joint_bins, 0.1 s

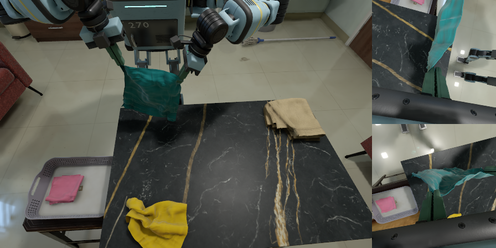R joints 134 29 -81 96 -70 93 -109, 491 -72 1072, -1 22 -98, 0 98 22, 2. L joints 129 45 -90 105 -68 71 -31, 503 123 997, 1 -46 -89, -100 -2 0, 2. Torso joints 378. Base. Camera 1043 102 1471, -58 5 -81, 7 100 1

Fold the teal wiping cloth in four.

124 131 130 131 126 127 127 3 135 123 126 127 127 137 133 0 128 128 128 128
